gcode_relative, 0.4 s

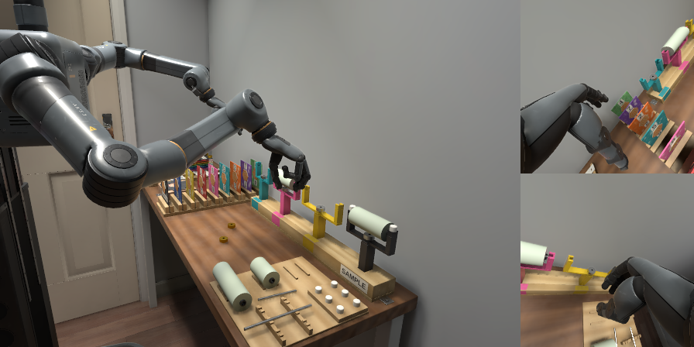R 627 -219 201, 0 1 -100, 93 -38 0, 26, tips 17 26 123, 25 69 124, 6 70 124, -13 40 66. L 560 290 253, 0 0 -100, -99 12 0, 96, tips 17 13 122, 29 -106 123, 6 -107 125, -18 -107 121. Base. Camera 325 -980 476, 28 92 -29, 96 -28 2

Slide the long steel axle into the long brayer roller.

T1 G91 G1 X-31.4 Y-82.0 Z-25.2 A-0.1 B0.0 C-15.4 S31.6
T1 M100 (thumb) -0.3 -9.6 2.3
T1 M100 (index) 0.0 6.8 1.4
T1 M100 (middle) 0.0 5.6 1.1
T1 M100 (ring) 0.0 0.0 2.9
